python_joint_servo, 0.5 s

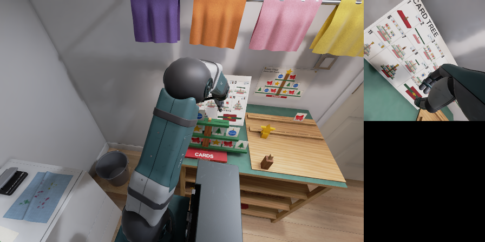R joints 108 33 98 10 -23, -129 -598 1040, -25 0 -97, 0 -100 0, 19, tips 15 30 124, 21 64 125, 5 64 125. Torso joints 699. Base. Head -80 47. Camera -43 94 1650, 12 -67 -73, -98 -17 0
arm.servo_j([1.882, 0.570, 1.710, 0.173, -0.394])
arm.gripper.move(0.019)
arm.move_thumb(0.015, 0.030, 0.124)
arm.move_index(0.021, 0.064, 0.125)
arm.move_middle(0.005, 0.064, 0.125)
torso.move(0.699)
base.move(0.000, 0.000, 0.000)
head.move(-1.396, 0.821)

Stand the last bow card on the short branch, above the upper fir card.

arm.servo_j([1.883, 0.571, 1.709, 0.173, -0.394])
arm.move_index(0.021, 0.065, 0.125)
arm.move_middle(0.005, 0.065, 0.125)
base.move(-0.084, 0.000, 0.002)
